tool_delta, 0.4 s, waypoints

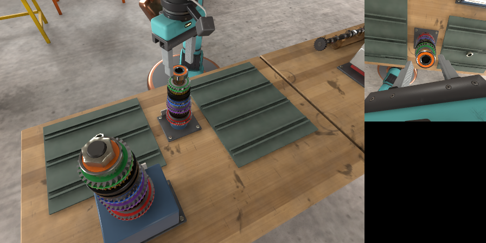R -3 308 388, 0 100 -1, -70 0 -71, 58. Camera 559, 1 82 58, 100 -1 0

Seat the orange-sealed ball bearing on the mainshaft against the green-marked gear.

R499500500500500500468
